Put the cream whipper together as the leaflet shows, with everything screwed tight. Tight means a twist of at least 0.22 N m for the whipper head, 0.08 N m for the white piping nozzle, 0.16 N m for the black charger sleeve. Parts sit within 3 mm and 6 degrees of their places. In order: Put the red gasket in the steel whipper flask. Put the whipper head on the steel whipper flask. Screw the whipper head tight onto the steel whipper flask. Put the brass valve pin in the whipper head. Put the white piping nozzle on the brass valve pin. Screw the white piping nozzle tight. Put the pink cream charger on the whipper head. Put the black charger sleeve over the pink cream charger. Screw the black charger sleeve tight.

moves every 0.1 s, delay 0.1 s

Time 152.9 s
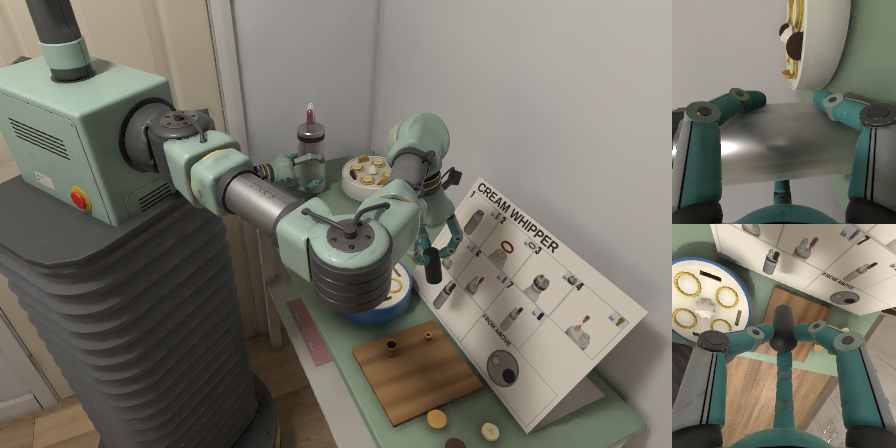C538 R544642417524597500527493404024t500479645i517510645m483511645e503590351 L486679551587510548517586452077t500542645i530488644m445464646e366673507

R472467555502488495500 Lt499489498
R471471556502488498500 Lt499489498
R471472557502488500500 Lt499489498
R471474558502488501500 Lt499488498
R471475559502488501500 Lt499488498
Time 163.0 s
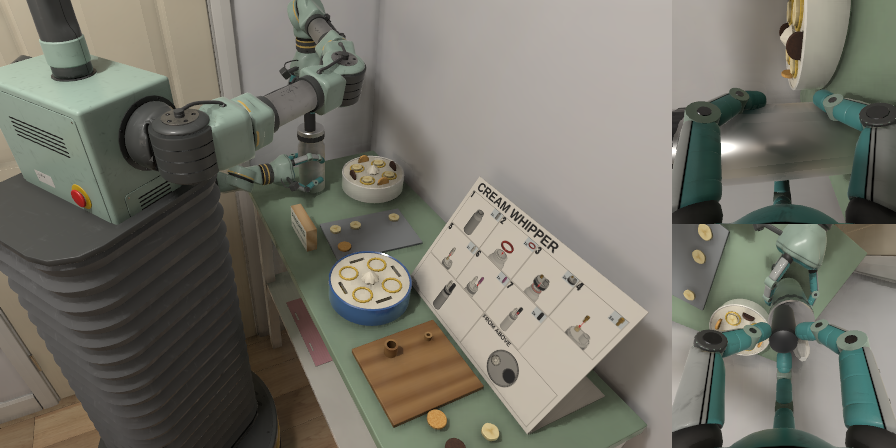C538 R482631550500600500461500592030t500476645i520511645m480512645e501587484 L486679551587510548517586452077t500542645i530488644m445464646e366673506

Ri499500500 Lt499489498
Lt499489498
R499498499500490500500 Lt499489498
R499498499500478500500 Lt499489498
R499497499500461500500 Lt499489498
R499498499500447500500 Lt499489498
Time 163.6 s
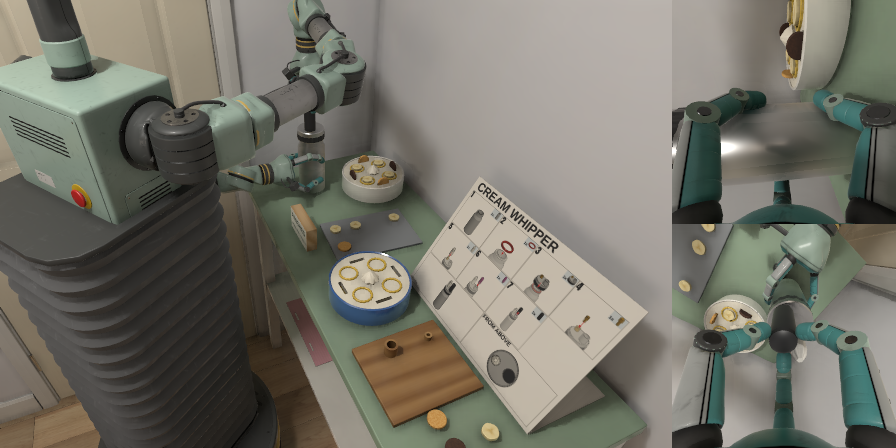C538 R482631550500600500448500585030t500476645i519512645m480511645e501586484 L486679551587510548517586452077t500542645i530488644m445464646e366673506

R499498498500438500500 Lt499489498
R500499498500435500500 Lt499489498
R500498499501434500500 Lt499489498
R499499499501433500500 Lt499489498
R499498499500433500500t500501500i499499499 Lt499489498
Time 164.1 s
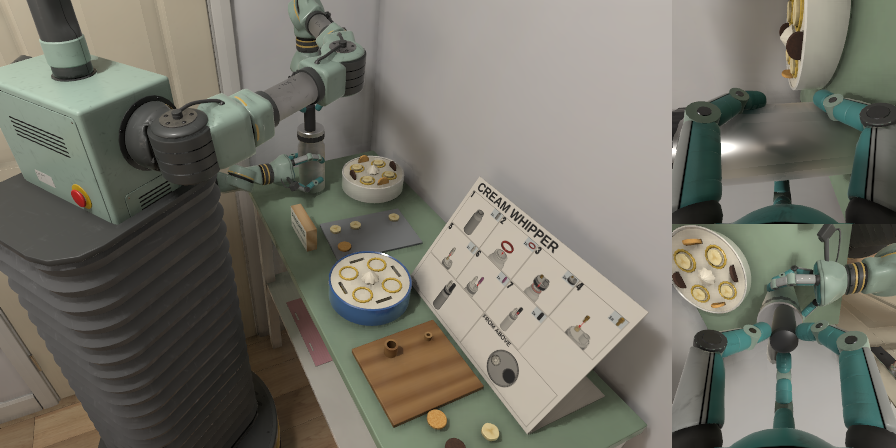C538 R482631550500600500401500514030t500476645i519512645m480511645e501581483 L486679551587510548517586452077t500542645i530488644m445464646e366673506

R499499499500433500500 Lt499489498
R499498499500433500500 Lt499489498
R499499499500433500500 Lt499489498
R499498499500433500500 Lt499489498
R499499499500434500500i499498500 Lt499489498
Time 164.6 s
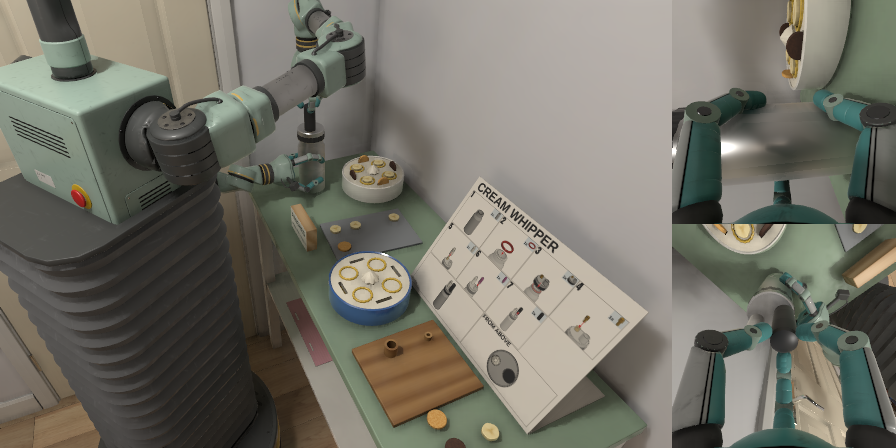C538 R482631550500600500433500426030t500477645i519512644m480511645e501576482 L486679551587510548517586452077t500542645i530488644m445464646e366673506

R499499499500434500500e497496501 Lt499489498
R499499499500433500500 Lt499489498
R499499499500433500500 Lt499489498
R499498499500433500500m501500500 Lt499489498
R499498499500433500500 Lt499489498
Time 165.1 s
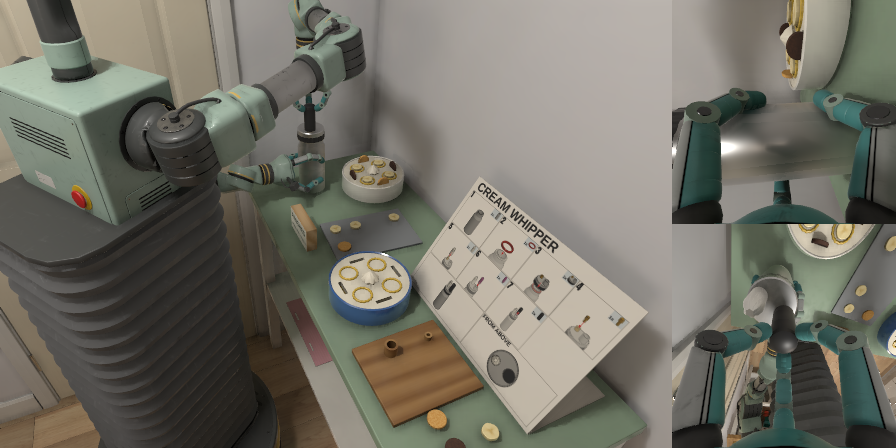C538 R482631550500600500523500403029t500477645i519511645m480511645e501573482 L486679551587510548517586452077t500542645i530488644m445464646e366673507

R499498499500433500500 Lt499489498
R498499499500433501500 Lt499489498
R498499499500433501500 Lt499489498
R499499499500433500500i500500499 Lt499489498
R499498499500433500500 Lt499489498
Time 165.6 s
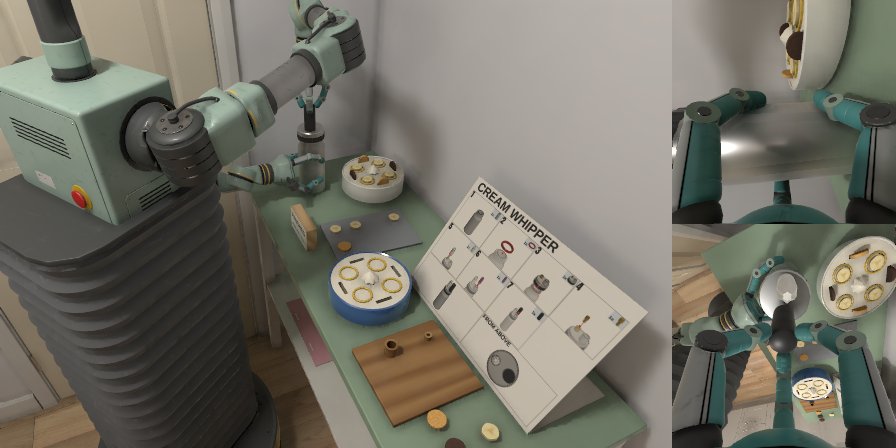C538 R482631550500600500593500463029t500477645i519511645m480511645e500569482 L486679551587510548517586452077t500542645i530488644m445464646e366673507

R499499499500438500500 Lt499489498
R499498498500445500500i501500500 Lt499489498
R499499498500457500500 Lt499489498
R499498498500469500500t500497501i503502503m498501502 Lt499489498
R499499499500480500500i500500503m501500502 Lt499489498
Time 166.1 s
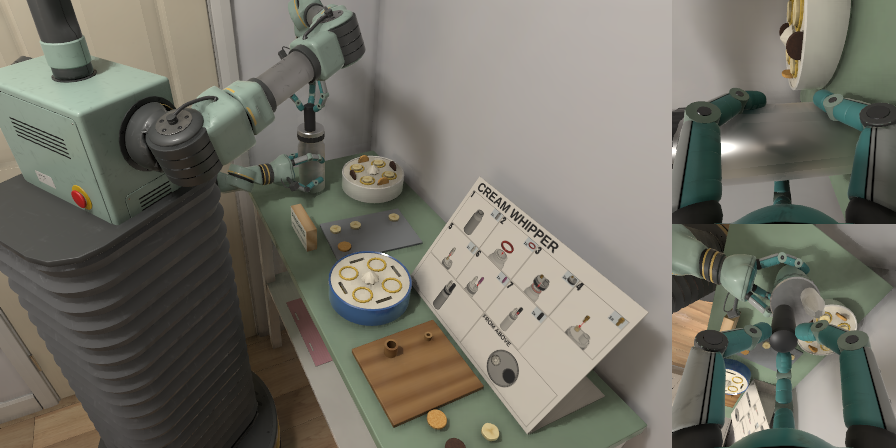C538 R482631550500600500591500542030t500477645i519511644m480511645e499567482 L486679551587510548517586452077t500542645i530488644m445464646e366673507

R499499499500489500500 Lt499489498
R499499499500504500500i498499500 Lt499489498
R499499499500520500500t500509497i489494495m511494495e499507504 Lt499489498
R499499499500539500500t500518493i480488488m520488488 Lt499489498
R498499498500553500500t500521491i475486484m525485484 Lt499489498
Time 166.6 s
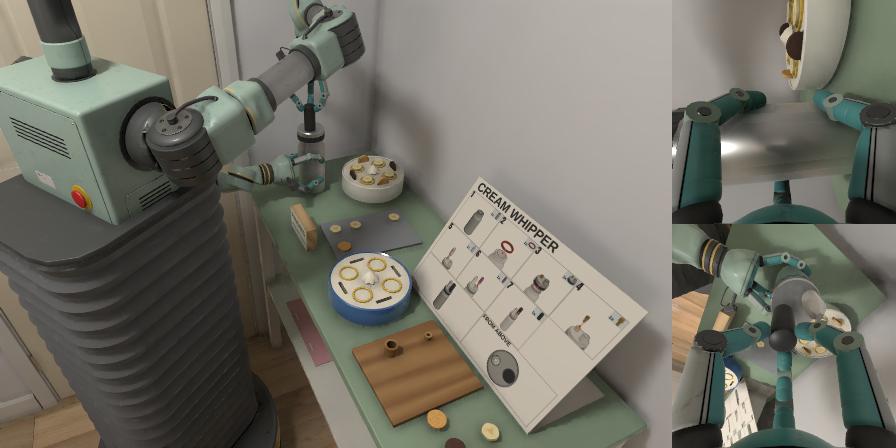C538 R482631550500600500591500542027t500477645i518510646m482511646e499567482 L486679551587510548517586452077t500542645i530488644m445464646e366673507

R498498499500562500500t500518492i477488486m522485486 Lt499489498
R498498499500565499500t500512495i484492491m515489491 Lt499489498
R498499499500566500500 Lt499489498
R498499499500567499500i483492491 Lt499489498
R499499499500567500500m515488491 Lt499489498
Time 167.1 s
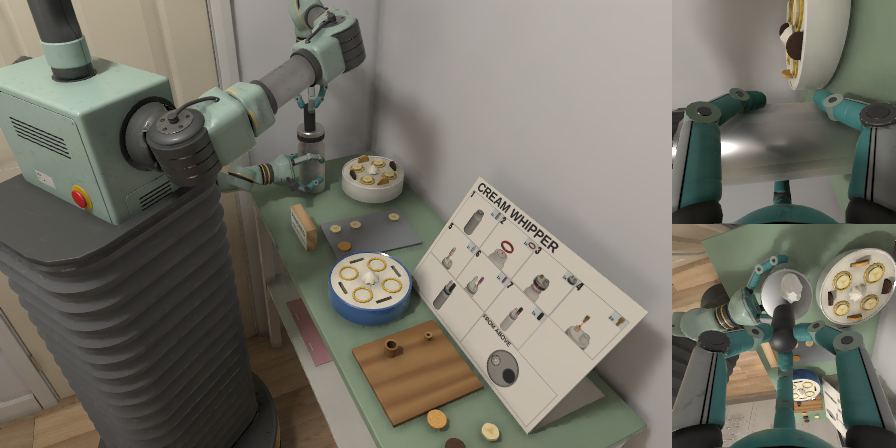C538 R482631550500600499590500456025t500479645i518509645m483512645e500569482 L486679551587510548517586452077t500542645i530488644m445464646e366673507

R499499499500567499500t500513494i481491490m517487490 Lt499489498
R499499499500567499500t500515493i479490488m519486488e500511503 Lt499489498
R498499500500567499500t500517491i477488485m522484485 Lt499489498
R499499500500567500500t500518491i476488485 Lt499489498
R499498500500567500500 Lt499489498
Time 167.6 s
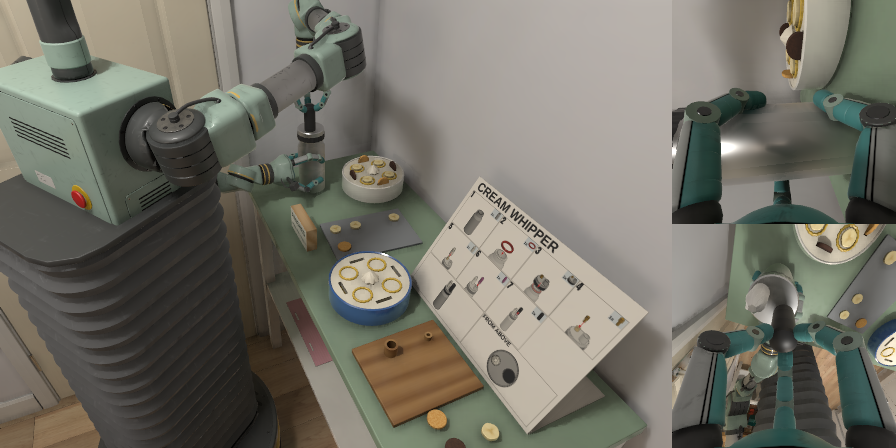C538 R482631550500600500515500401025t500479645i517510645m483511645e501572482 L486679551587510548517586452077t500542645i530488644m445464646e366673507

R499498499500567500500t500517492 Lt499489498
R499499499500567499500 Lt499489498
R499499499500567499500 Lt499489498
R499499499500567499500 Lt499489498
R499498499500567500500e499514504 Lt499489498
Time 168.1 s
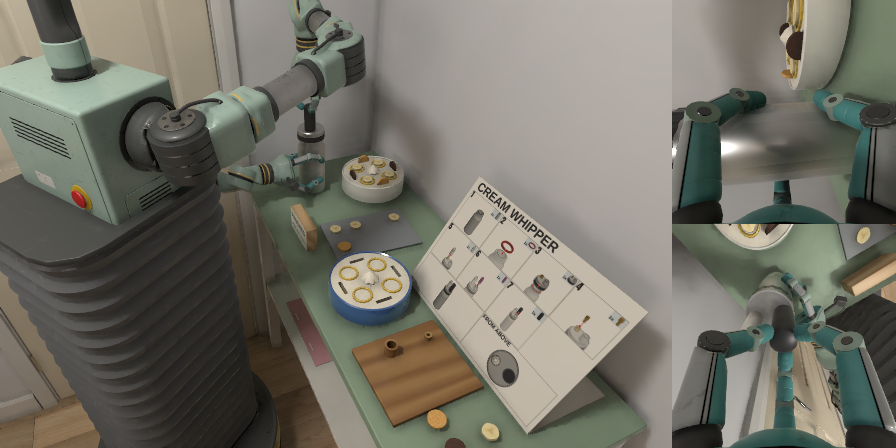C538 R482631550500600500427500432024t500479645i517510645m483511645e501576482 L486679551587510548517586452077t500542645i530488644m445464646e366673507

R499499499500567500500 Lt499489498
R499499499500567500500 Lt499489498
R499499499500567499500 Lt499489498
R499498499500567499500 Lt499489498
R499498499500567500500 Lt499489498
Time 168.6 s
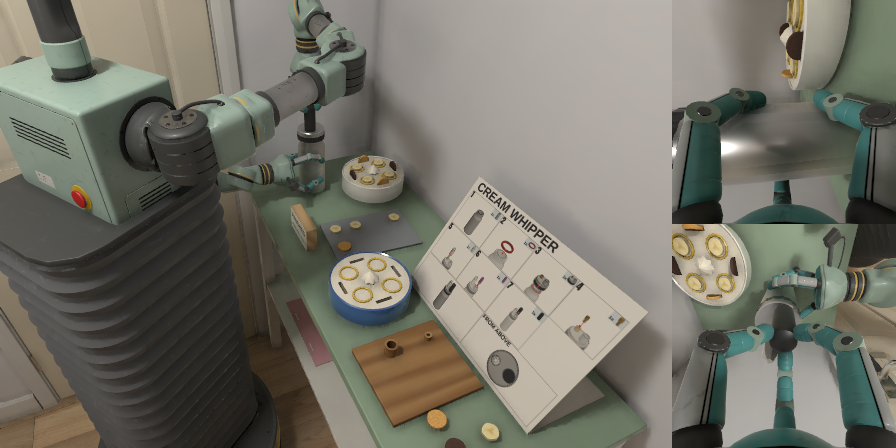C538 R482631550500600500402500521024t500479645i517510645m483511645e502581483 L486679551587510548517586452077t500542645i530488644m445464646e366673507

R499498499500562500500 Lt499489498
R499499499500556500500i476490486m521485486 Lt499489498
R499498499500544500500t500514493i479491488m519486488 Lt499489497
R499498499500532500500t500510496i484494493m514489493 Lt499489497
R499498499500519500500t500505498i493497497m506495497 Lt499489498
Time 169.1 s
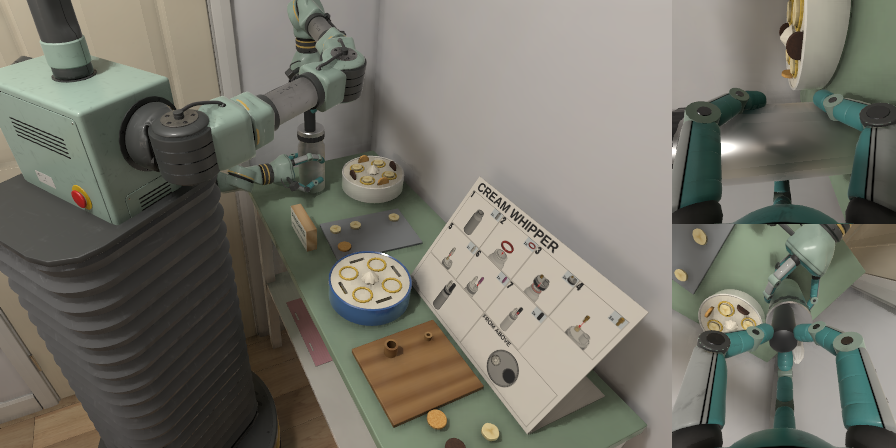C538 R482631550500600500448500586025t500479645i517510645m483511645e501584483 L486679551587510548517586452077t500542645i530488644m445464646e366673507

R499498499500511500500t500499500i500499500m500500499 Lt499489498
Rt500499500i501500500m499501500 Lt499489498
Rt500498500i502501500m498501500 Lt499489498
Rt500498500 Lt499489498
Lt499489498
Rt500500499 Lt499489498
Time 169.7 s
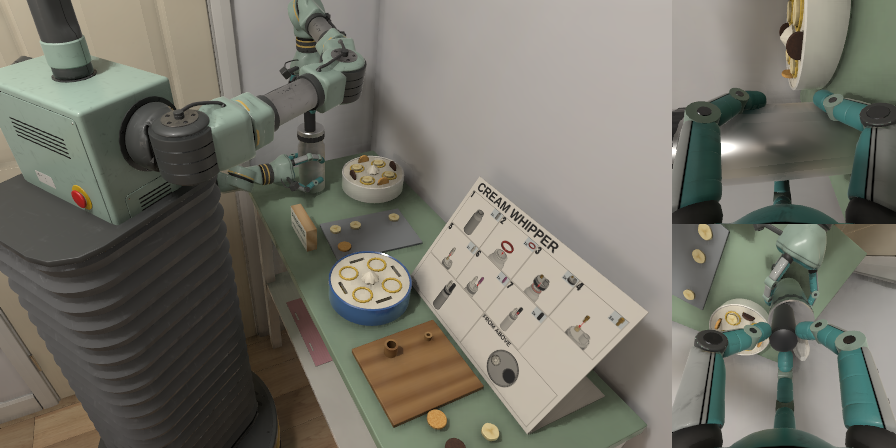C538 R482631550500600500461500592031t500476645i520511646m481513646e501585483 L486679551587510548517586452077t500542645i530488644m445464646e366673507

Lt499489498
R499499499500496500500t500499500i502502500m497501500 Lt499489498
R499499499500485500500t500498501i503502500 Lt499489498
R499499499500470500500t500497502i503502501m496501501 Lt499489498
R499498498500454500500 Lt499489498m547528491
R499498498500442500500 Lt499489498
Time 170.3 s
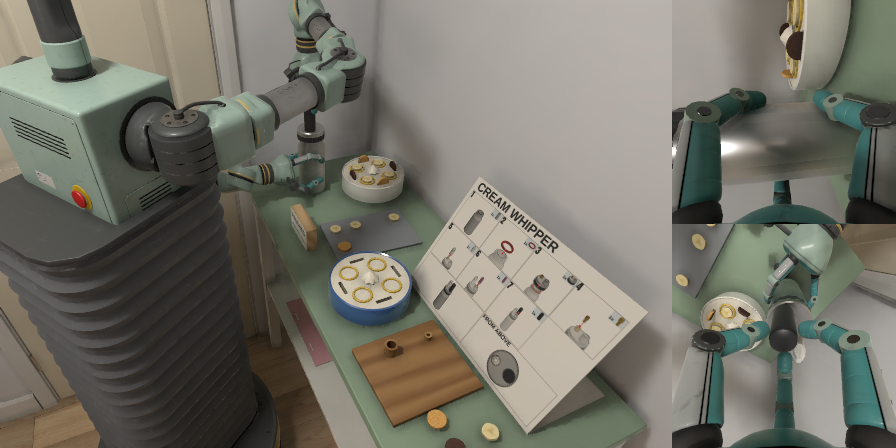C538 R482631550500600500443500582037t500474646i523513646m477514646e501584483 L486679551587510548517586452077t500542645i530488644m445464646e366673507

R499498499501436500500m499500500 Lt499489498
R499499499501434500500e499492500 Lt499489498
R499498499500434500500 Lt499489498
R499499498500433500500 Lt499489498
R499498499500433500500 Lt499489498
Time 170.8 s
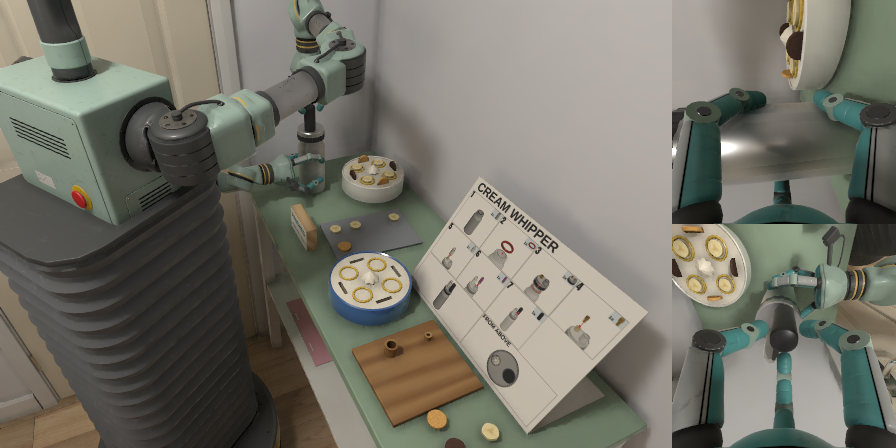C538 R482631550500600500400500504038t500473647i523513647m476514647e502580482 L486679551587510548517586452077t500542645i530488644m445464646e366673507

R499498499500433500500 Lt499489498
R499499499500433500500 Lt499489498
R499499499500433500500 Lt499489498
R499499499500433500500 Lt499489498
R499498499500434500500e497497502 Lt499489498
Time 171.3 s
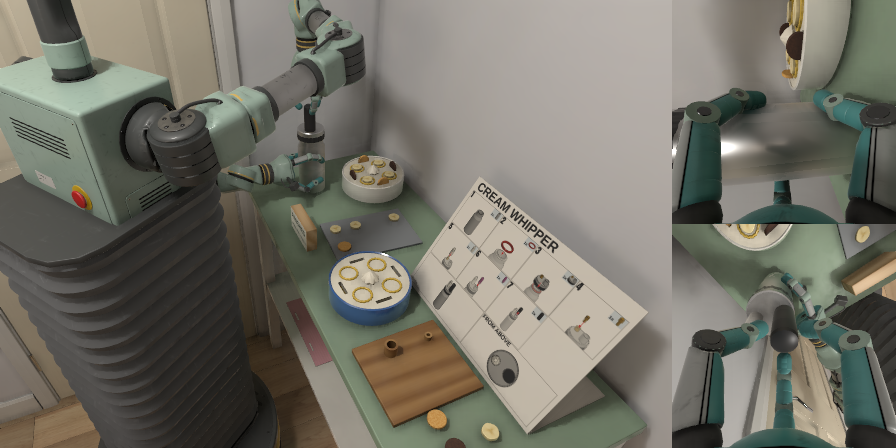C538 R482631550500600500440499420039t500473647i523513647m476514647e501575482 L486679551587510548517586452077t500542645i530488644m445464646e366673507

R499498499501434500500 Lt499489498
R499499499500433500500 Lt499488498
R499499498500433500500 Lt499489498
R499498499500433500500 Lt499489498
R498498499500433500500 Lt499489498
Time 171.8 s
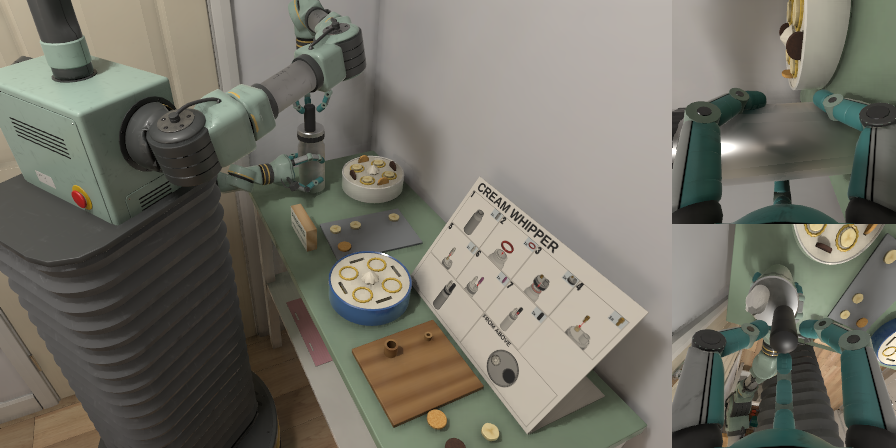C538 R482631550500600500532500405039t500473647i523513647m476514647e501573482 L486679551587510548517586452077t500542645i530488644m445464646e366673507

R499498499500433500500 Lt499489498
R499499499500433500500 Lt499489498
R499499499500433501500 Lt499489498
R499499499500433500500 Lt499489497
R499499499500435500500 Lt499489497
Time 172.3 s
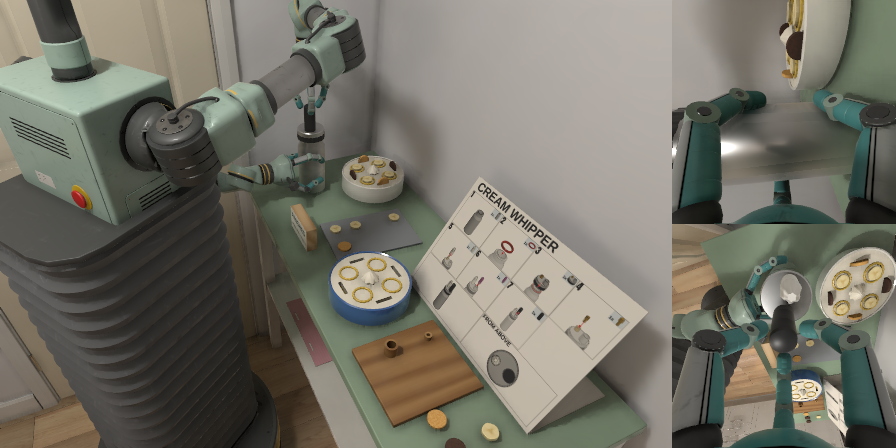C538 R482631550500600500596500473039t500473647i523513647m476514647e500569482 L486679551587510548517586452077t500542645i530488644m445464646e366673507

R499499498500441500500 Lt499489498
R499498499500450500500 Lt499489498
R499498499500463500500 Lt499489498m547527491
R498498499500475500500t500505500i495497500m504497500 Lt499489498
R499499499500486500500 Lt499489498
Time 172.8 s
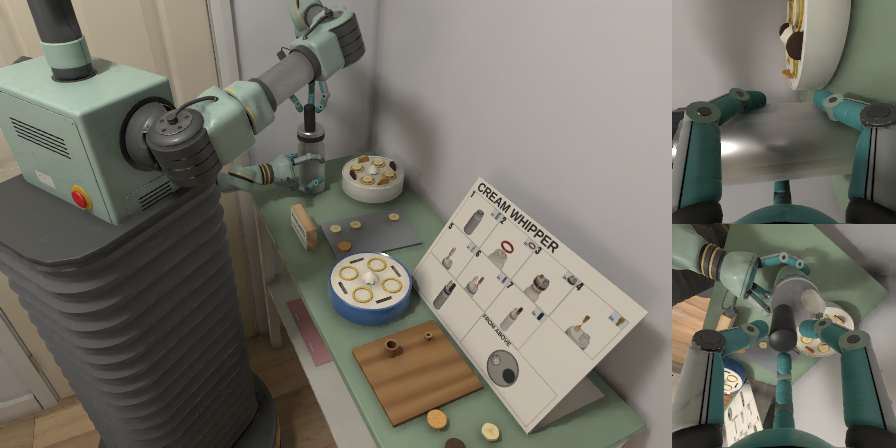C538 R482631550500600500589500546038t500473647i523513647m476514647e499567482 L486679551587510548517586452077t500542645i530488644m445464646e366673507

R499499498500496500500t500505500i495497500m504497500 Lt499489498
R499499498500512500500t500501499i498499499m501499499 Lt499489498
R499499498500529500500t500507497i492495496m508496496 Lt499489498
R499499499500546500500t500512495i485491492m515492493 Lt499489498
R499499499500558500500t500514494i482490490m517490491e500509503 Lt499489498
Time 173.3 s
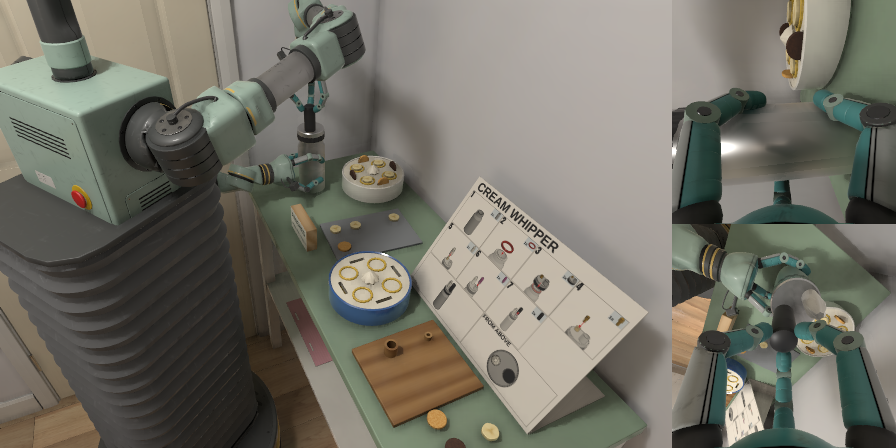C538 R482631550500600500593500536027t500479646i519510646m481511645e499567482 L486679551587510548517586452077t500542645i530488644m445464646e366673507

R499498499500564500500i482491490 Lt499489498
R499499499500566500500t500513494i481492490 Lt499489498
R499499499500567500500t500515493i479490488m518488490 Lt499489498
R499499499500567499500t500512494i482492491m515490492 Lt499489498
R499498499500567499500t500514493i480491489m517489490 Lt499489498
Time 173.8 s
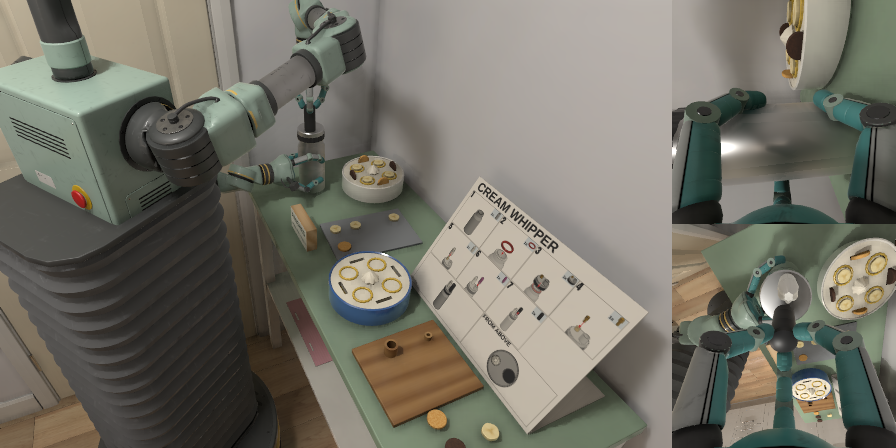C538 R482631550499600500585500448025t500480645i518509646m482511645e500570482 L486679551587510548517586452077t500542645i530488644m445464646e366673507

R499499499500567499500t500516492i478490487m519487488 Lt499489498
R499499499500567500500t500518491i475488485m522486486e500511503 Lt499489498
R499499499500567500500 Lt499489498
R499499499500567500500 Lt499489498
R499498499500567499500 Lt499489498
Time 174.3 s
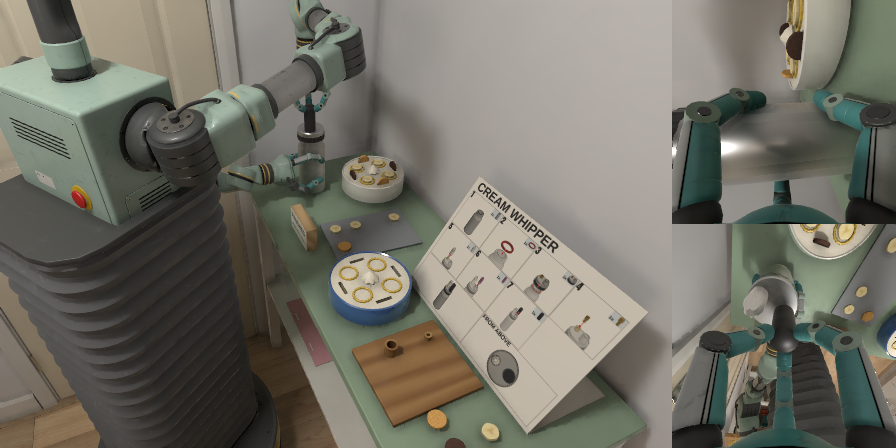C538 R482631550499600500505500400024t500480645i517510645m482511645e501573482 L486679551587510548517586452077t500542645i530488644m445464646e366673507

R499498499500567499500 Lt499489498
R498499499500567499500 Lt499489498
R499499499500567500500 Lt499489498
R499499499501567500500e500514504 Lt499489498
R499498499500567500500 Lt499489498
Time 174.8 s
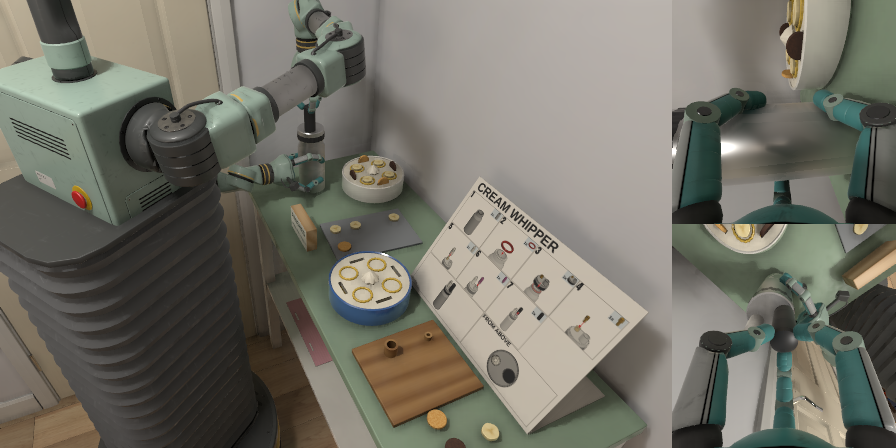C538 R482631550500600500421500439024t500480645i517510646m482511645e501576482 L486679551587510548517586452077t500542645i530488644m445464646e366673507

R499499499500567500500 Lt499489498
R499499499500567500500 Lt499489498
R499499499500567499500t500515493i478490487m519487488 Lt499489498
R499498499500567499500t500517491i475489485m521485486 Lt499489498
R499498500500565500500i475488485m522485486 Lt499489498
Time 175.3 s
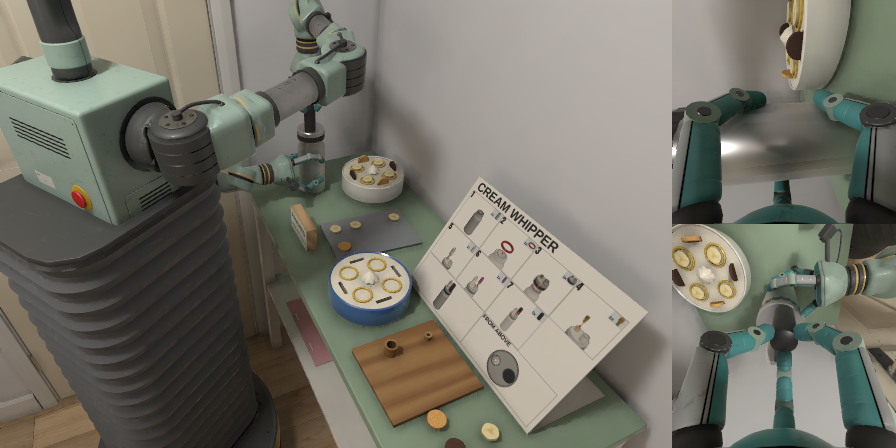C538 R482632550500600500405500531024t500480645i517510646m482511645e502581482 L486679551587510548517586452077t500542645i530488644m445464646e366673507

R499499500500559500500 Lt499489498
R499498499500550500500 Lt499489498
R499499499500537500500 Lt499489498
R499499499500525500500t500512495i483492491m515490492 Lt499489498
R499498499500515500500t500503499i496498498m504497498 Lt499489498
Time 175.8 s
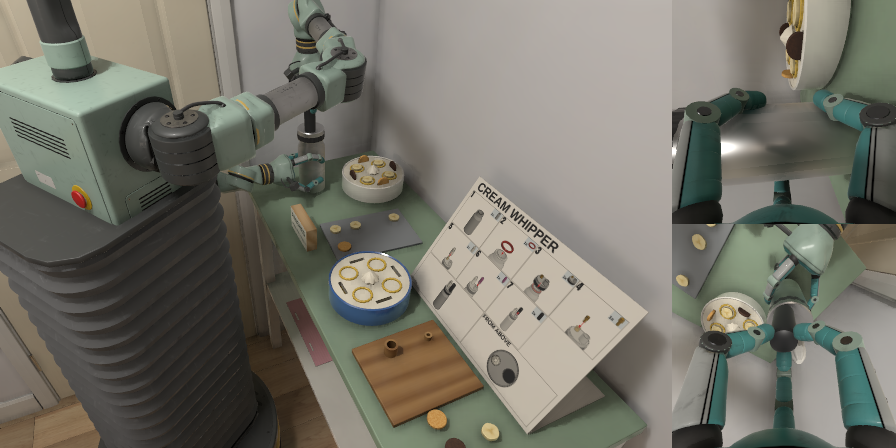C538 R482632550500600500451500587024t500480645i517510646m482510645e501584483 L486679551587510548517586452077t500542645i530488644m445464646e366673507

R499498499500508500500t500499500i501501500m499500500 Lt499489498
Rt500498500i501501500m498501500 Lt499489498
Rt500497500i502502500m497501500 Lt499489498
Lt499489498
Lt499489498
Rt500499500i502502500m499501500 Lt499489498
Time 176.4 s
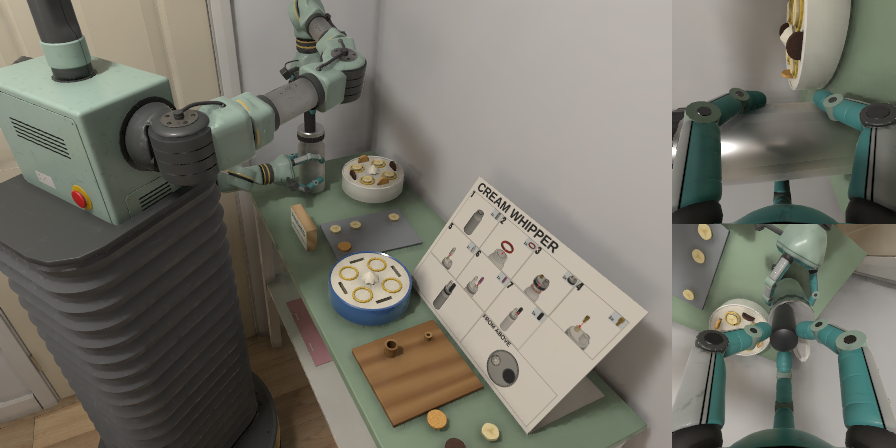C538 R482631550500600500460500592032t500476646i521511646m479512645e501585483 L486679551587510548517586452077t500542645i530488644m445464646e366673507

Rt500498500m498501500 Lt499489498
R499499499500491499500t500498501i502502501m498501501 Lt499489498
R499499499500478499500t500498500m498501501e498500501 Lt499489498
R499498499500461500500t500498500 Lt499489498
R498498499500447500500t500499500i501500500 Lt499489498
R499498499500439500500 Lt499489498
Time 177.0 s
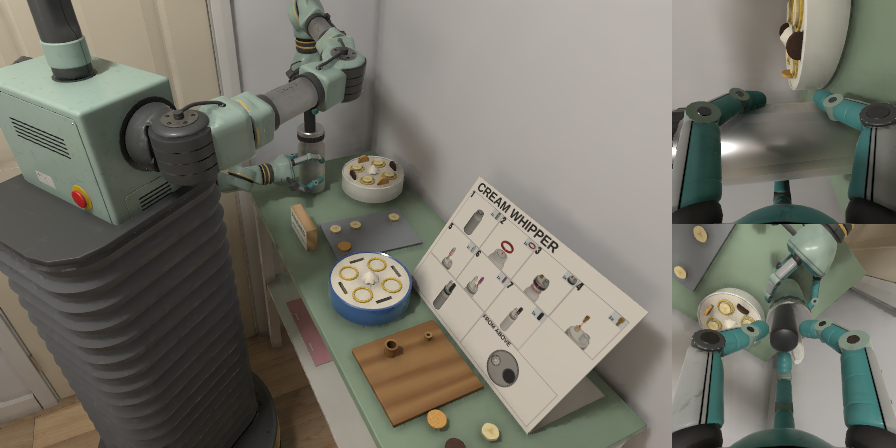C538 R482632550500600500436500577038t500473646i523514647m477513646e501584483 L486679551587510548517586452077t500542645i530488644m445464646e366673507

R499499499500435500500 Lt499489498
R499499499500434500500 Lt499489498
R499498499500433500500m499500500 Lt499489498
R499498498500433500500 Lt499489498
R499498498500433500500 Lt499489498
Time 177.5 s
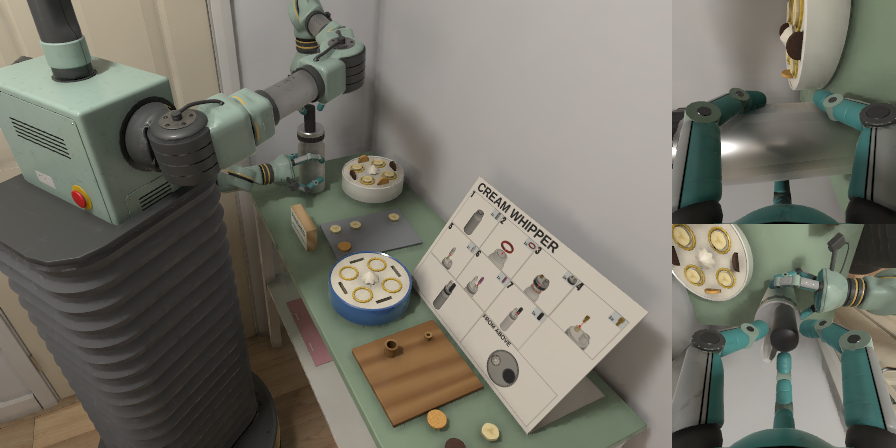C538 R482632550500600500400500494038t500473646i524514647m477513646e501579483 L486679551587510548517586452077t500542645i530488644m445464646e366673507

R499499498500433500500 Lt499489497
R499499499500433500500 Lt499489497
R499498499500433500500e497495502 Lt499489498
R499498499500434500500 Lt499489498
R499498499500434500500 Lt499489498
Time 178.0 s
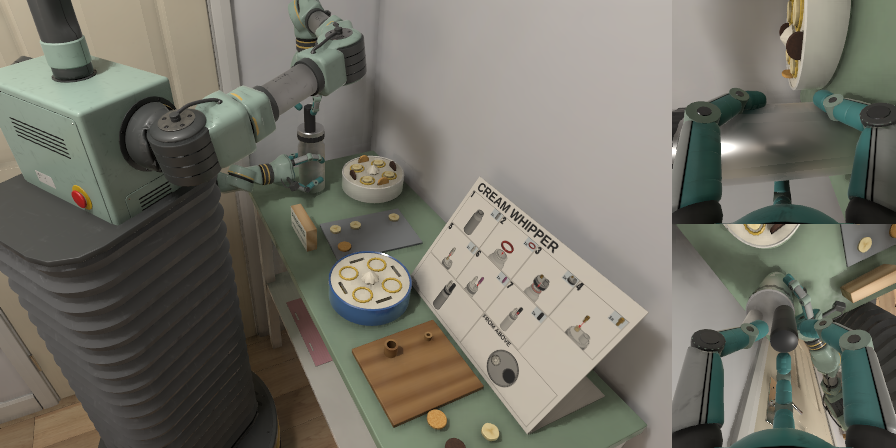C538 R482631550500600500448500414039t500473646i524514647m476513646e501575482 L486679551587510548517586452077t500542645i530488644m445464646e366673507

R499499499500433500500 Lt499489498
R499499499500433500500 Lt499489498
R498499499500433500500 Lt499489498
R498498499500433500500 Lt499489498
R498498499500433500500 Lt499489498
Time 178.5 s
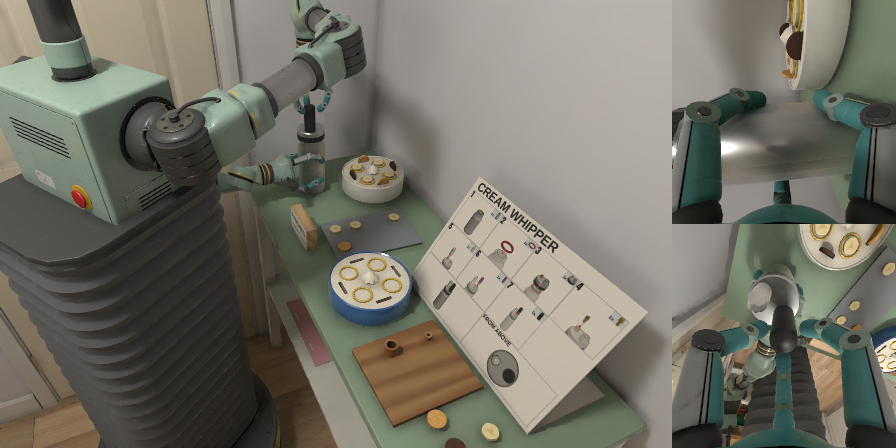C538 R482631550500600500541500409039t500473646i524514647m476513646e501572482 L486679551587510548517586452077t500542645i530488644m445464646e366673506

R499499499500433500500 Lt499489498
R499499499500433500500 Lt499489498
R499498499500433500500 Lt499489498
R499498499500434500500 Lt499489498
R499499498500438500500 Lt499489498
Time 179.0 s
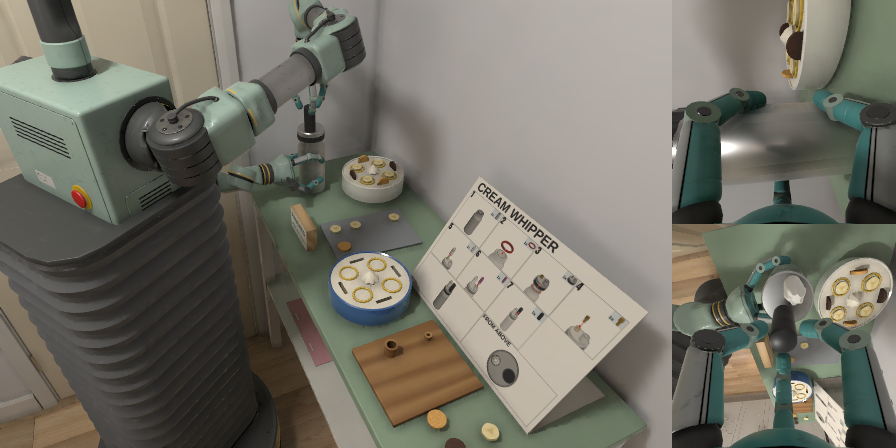C538 R482631550500600500598500482039t500473646i524514647m476513646e500569482 L486679551587510548517586452077t500542645i530488644m445464646e366673506

R499499499500445500500 Lt499489498
R499499498500456500500 Lt499489498
R499498499500469500500t500501500i498499500m501500500 Lt499489498m547528491
R499499499500481500500t500504500i495498500m504498500 Lt499489498
R499499499500490500500m505497500 Lt499489498
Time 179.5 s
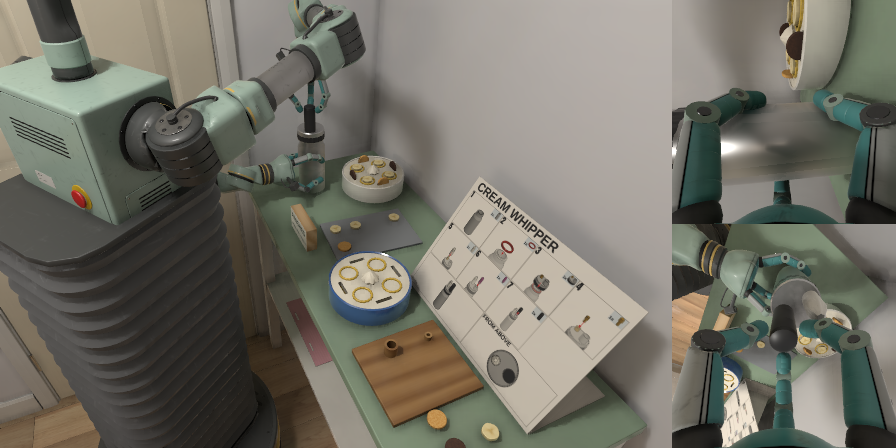C538 R482631550500600500588500548038t500473646i523513647m477513646e499567481 L486679551587510548517586452077t500542645i530488644m445464646e366673507

R499499499500504500500t500504500i495497500m504498500 Lt499489498
R499499499500520500500t500504500i495497500m504498500e499507503 Lt499489498
R499499499500538500500t500502500m504498500 Lt499489498
R499499498500553500500i497499499m502499500 Lt499489498
R499499498500562500500t500509496i487494493m511492494 Lt499489498
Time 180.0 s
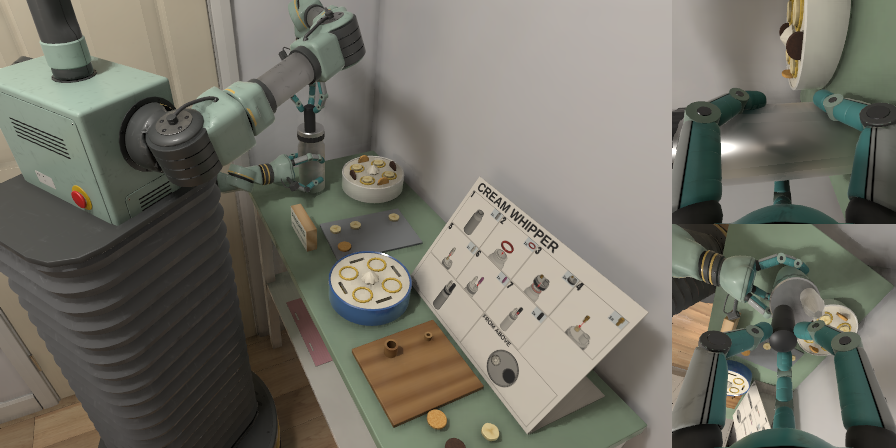C538 R482631550500600500596500529028t500477647i518510647m481512647e499568482 L486679551587510548517586452077t500542645i530488644m445464646e366673507

R499499499500566500500t500517492i477488486m520487487 Lt499489498
R499499499500567500500t500521489i473486482m525484483 Lt499488498
R498499499500567500500i474487483 Lt499488498
R498499499500567500500 Lt499489498
R498498499500567499500e500510503 Lt499489497
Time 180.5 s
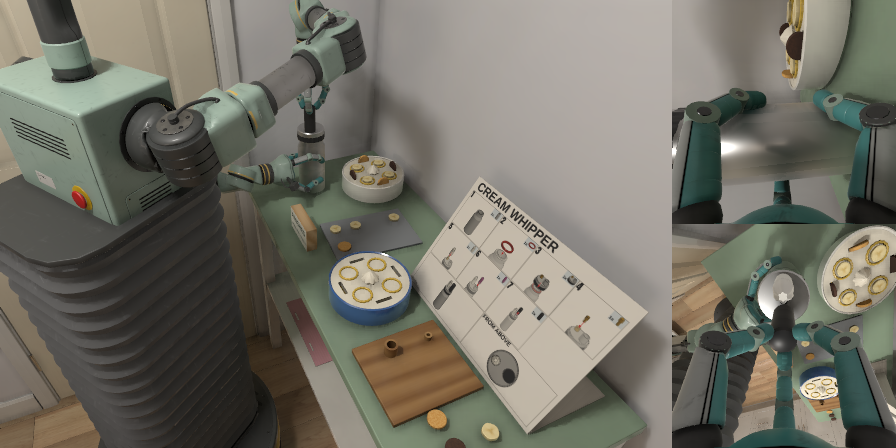C538 R482632550500600500579500439024t500479645i517509646m483511646e500570482 L486679551587510548517586452077t500542645i530488644m445464646e366673507

R498498499500567500500t500519491 Lt499489497
R498498499500567500500 Lt499489497
R499499499500568500500 Lt499489498
R499498499500568499500 Lt499489498m547527491
R499499499500568500500 Lt499489498
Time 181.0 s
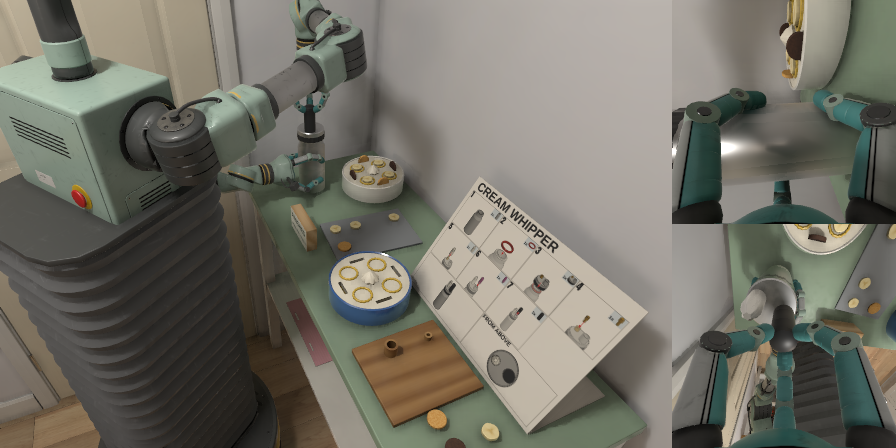C538 R482632550499600500495500400024t500480645i517509646m483511646e501573482 L486679551587510548517586452077t500542645i530488644m445464646e366673506

R498498500500567500500 Lt499489498
R499498500500567500500m523483484 Lt499489498
R499498499500567499500 Lt499489498
R499499499500567499500 Lt499489498
R499499499500567500500e499513503 Lt499489498
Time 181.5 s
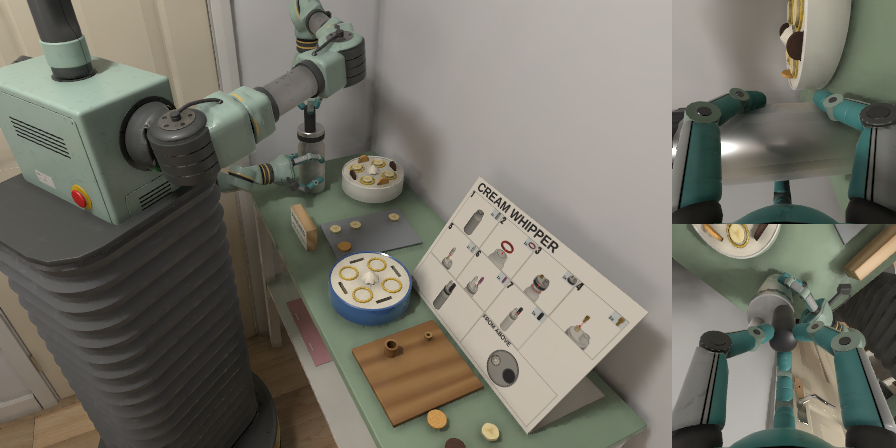C538 R482632550500600500415500448024t500480646i517509646m483511646e501576482 L486679551587510548517586452077t500542645i530488644m445464646e366673506

R499499500500567500500 Lt499489498
R499499500500568500500 Lt499489498
R499498500500568499500 Lt499489498
R499498500500567499500 Lt499489498
R499499499500563500500 Lt499489498
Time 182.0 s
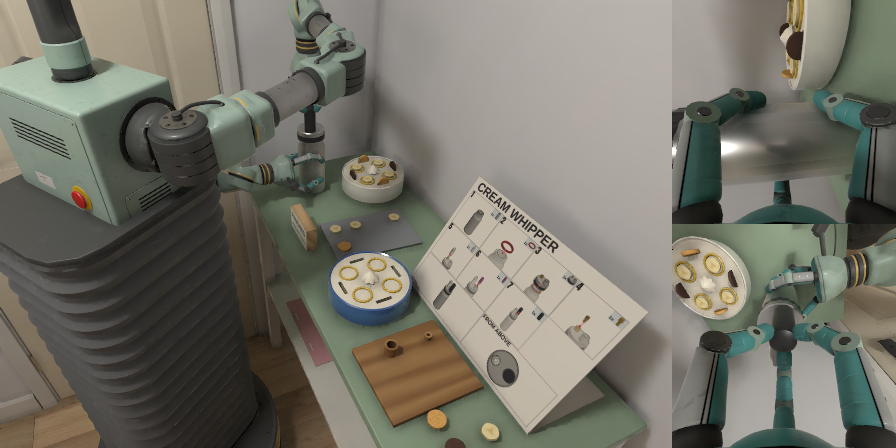C538 R482632550500600500409500542024t500480646i517509646m483510646e502581483 L486679551587510548517586452077t500542645i530488644m445464646e366673507

R499499499500556500500e497514504 Lt499489498
R500498499500544500500i474488484 Lt499489498
R500498499500531500500 Lt499489498
R499498499500519500500 Lt499489498
Ri472490483m520481485 Lt499489498
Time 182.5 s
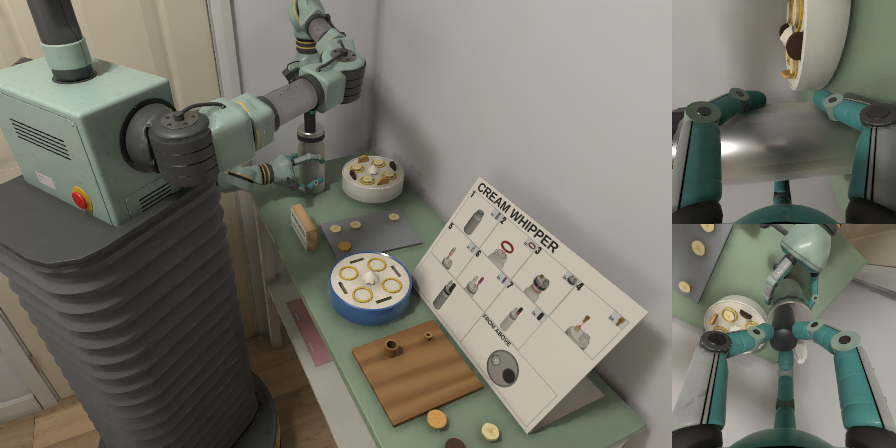C538 R482632550500600500456500590024t500479646i518508646m485512645e501585483 L486679551587510547517586452077t500542645i530488644m445464646e366674507

Lt499489498
Rt500519490i471492483m519480485 Lt499489498
Lt499489498
Lt499489498
Rt500513494i481493490m514488491 Lt499489498
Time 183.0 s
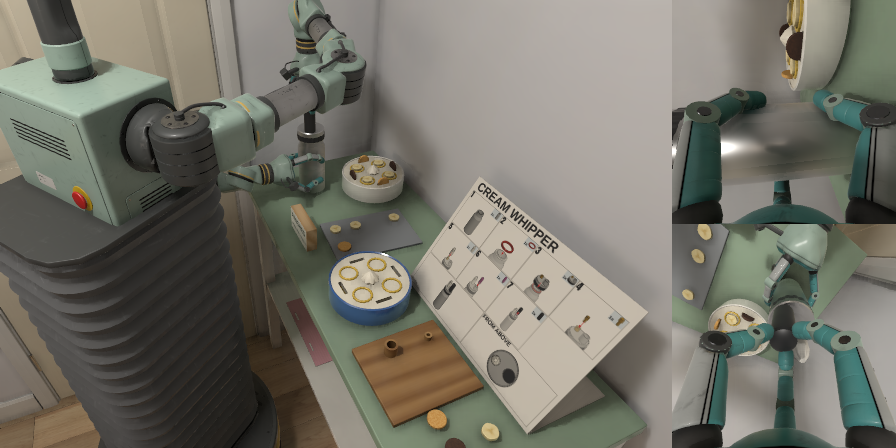C538 R482632550500600500460500592024t500479646i519508646m485512645e501586483 L486679551588510547516586452077t500542645i530488644m445464646e366674507

R499497499t500503499i495498498m503497498 Lt499489498
Rt500499500i501500500m499501500 Lt499489498
R499496499t500498500i502501500m498501500 Lt499489498
Rt500497500i502502500m497501500 Lt499489498
Rt500497500i502502500m497501500 Lt499489498
Lt499489498
Rt500498500i503503500m497501500 Lt499489498
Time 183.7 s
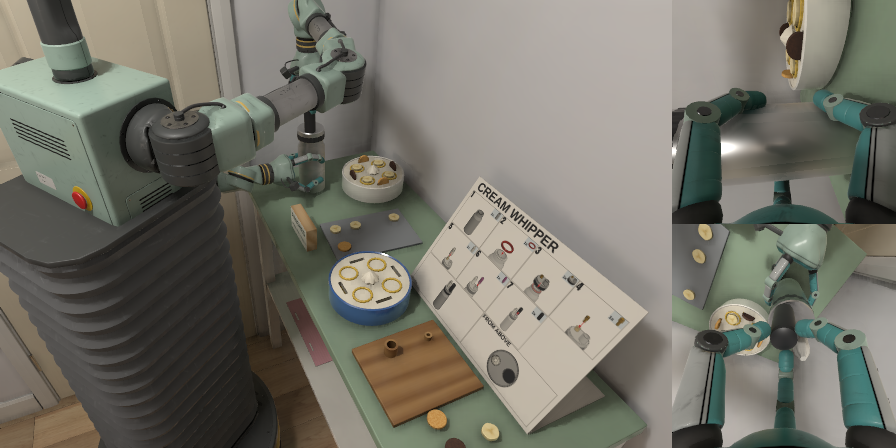C538 R482631550500600500460500592033t500475646i522510647m481514646e501585483 L486679551587510548517586452077t500542645i530488644m445464646e366674507

Ri502503500m496500501 Lt499490498i475502491m543525493
R499495498i501503500 Lt499495499i490502497m520512501
R499489498t500499501 L499498499t500501500i500499500m500500501
R497479491503500499500 Lt500502500i501499500m499499500
R493471482506500498500t500499500m499500500 L499497499t500503500i502498500m498499500
R489471468510500496500 Lt500504500i503497500m498499500
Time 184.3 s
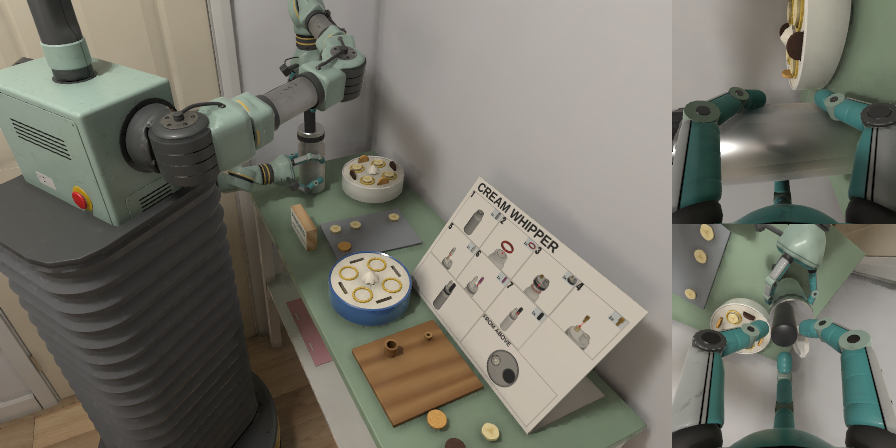C538 R482628550500600500460500592038t500473647i524513647m477514647e501583483 L486679551587510548517586452081t500544645i531489644m443462646e366674507

R486476456514500495500 Lt500514501i514488502m492497501
R484483449516500495500 Lt500525500i530478501m486495500
R483487447517500495500 L499497499t500522501i530477501m489497500
R484489452515500495500 Lt500515500i519485500m495500500
R487492463512500496500 Lt500507500i507494500
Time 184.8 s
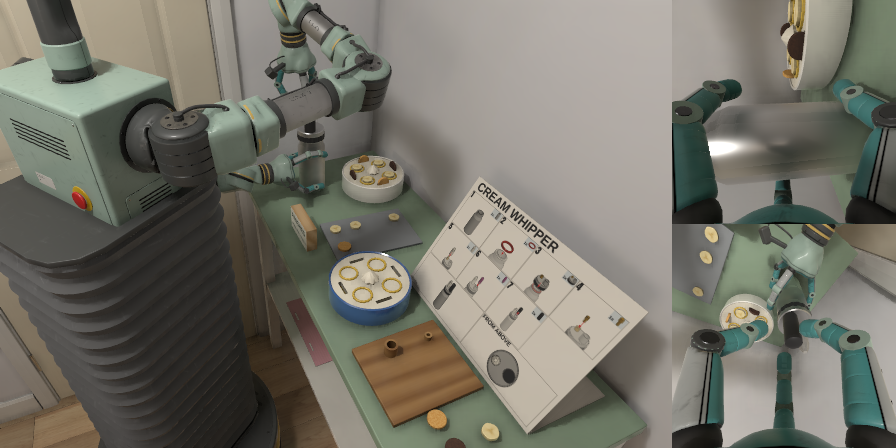C538 R477619533507598520460484590039t500473646i524513647m476514647e513583469 L486678551587509548517586452126t500567646i556470646m429457646e366674507

R491494476508500498500 L499498500t500503500
R494497488 Lt500501500
L499498500m502502500
Lm504503500
L499497500m505503500
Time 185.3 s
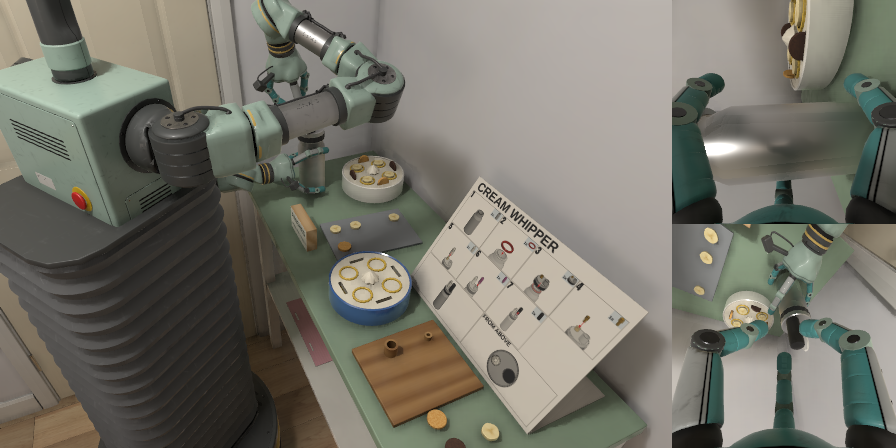C538 R474617524510594532459475588039t500473646i524513647m476514647e518585463 L486678551587510548517586452135t500573646i563464646m430460647e366674507

Lm505503499
L496497498
L490497495m502501500
L483496491
L477495488
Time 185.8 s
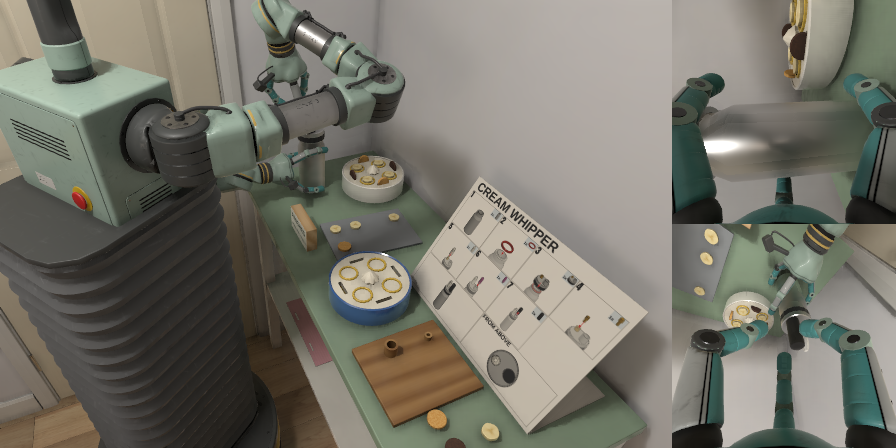C538 R474617524510594531459475588039t500473646i524513647m476514647e518585463 L485678550587510548517586452130t500573646i563464646m436463646e365674507

L473492485
L471487484
L470479483
L470472483
L473470485
